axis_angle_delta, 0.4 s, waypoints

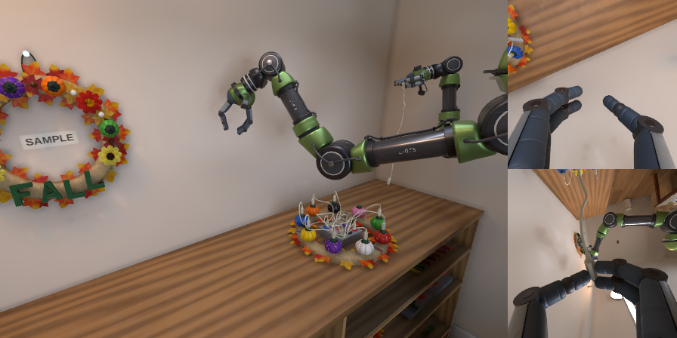R 554 -222 602, 3 97 -25, -99 7 12, 4, tips 0 -11 128, 12 11 130, -12 9 130. L 735 504 483, 36 11 -93, 41 87 26, 30, tips 0 24 146, 12 -23 147, -12 -23 147. Base. Camera -61 955 630, 79 -53 -31, -56 -83 -3

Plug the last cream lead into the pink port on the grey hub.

right position: 0.0 0.2 0.1; rotation: -0.95 -0.30 -0.03 0.2; gripper: 0.0; thumb: 0.0 0.7 -0.3; index: 0.0 -0.9 -0.5; middle: 0.0 -0.7 -0.4
left position: 0.0 0.2 0.0; rotation: -0.94 -0.33 -0.12 0.1; gripper: 3.0; thumb: 0.0 0.0 0.0; index: 0.0 0.0 0.0; middle: 0.0 0.0 0.0
base: 0.0 -1.7 0.0
